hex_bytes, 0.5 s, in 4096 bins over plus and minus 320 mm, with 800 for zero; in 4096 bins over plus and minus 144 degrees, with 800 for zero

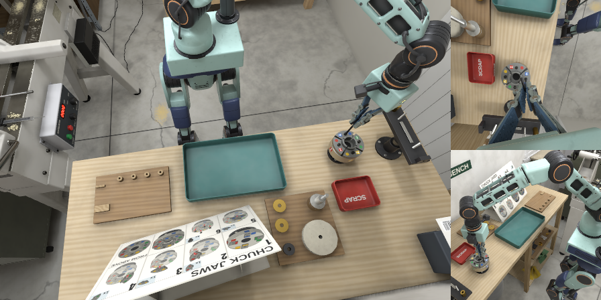R 383 638 379, -1 100 -1, -51 0 86, 4. Base. Camera 809, -2 91 41, 100 2 0

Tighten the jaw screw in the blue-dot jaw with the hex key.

8057FE7DA7FF7FD59FFFF800800800
